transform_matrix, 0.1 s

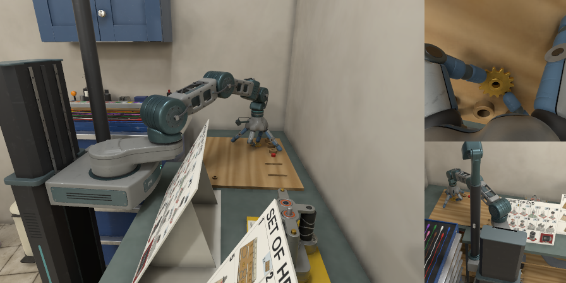R 534 495 811, 0 0 -100, 39 92 0, 43, tips 0 -30 128, 122 0 140, 0 32 128, -121 0 140. Base. Camera 447 -700 1292, -10 93 -36, 99 11 0
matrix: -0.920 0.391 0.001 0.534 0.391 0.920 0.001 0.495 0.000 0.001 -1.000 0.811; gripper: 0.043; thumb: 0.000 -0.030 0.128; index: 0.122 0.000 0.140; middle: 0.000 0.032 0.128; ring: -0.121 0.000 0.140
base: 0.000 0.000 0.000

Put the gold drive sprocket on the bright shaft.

matrix: -0.920 0.392 0.000 0.534 0.392 0.920 0.001 0.490 0.001 0.001 -1.000 0.843; gripper: 0.028; thumb: 0.000 -0.025 0.125; index: 0.114 0.000 0.146; middle: 0.000 0.024 0.122; ring: -0.113 0.000 0.146
